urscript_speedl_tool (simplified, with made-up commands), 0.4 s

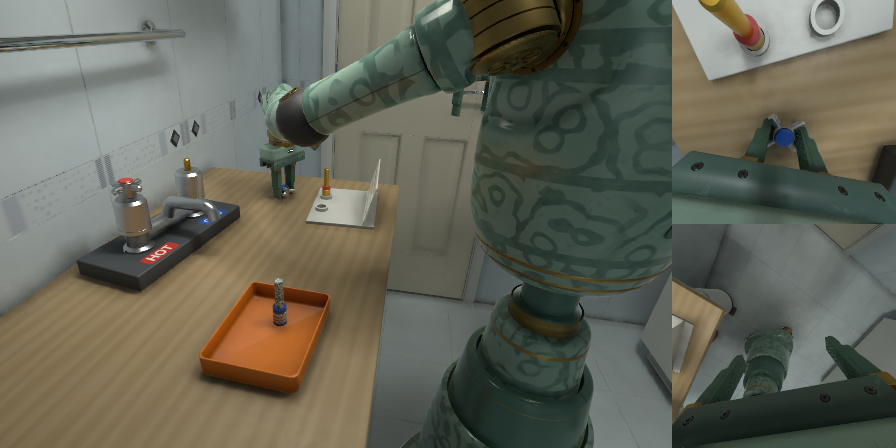R 361 206 1094, 0 100 0, 81 0 58, 110. L -116 391 944, 0 100 -1, -57 0 -82, 33. Base. Camera 409, 2 45 89, 100 -3 0

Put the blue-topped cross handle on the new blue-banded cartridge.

right: speedl(in_tool([0.000, 0.000, 0.000, 0.00, 0.00, 0.00]), a=5)
right: rq_move(0)
left: speedl(in_tool([-0.007, 0.048, -0.125, 0.00, -0.02, 0.19]), a=5)
left: rq_move(200)
set_base([0.000, 0.000, 0.000])
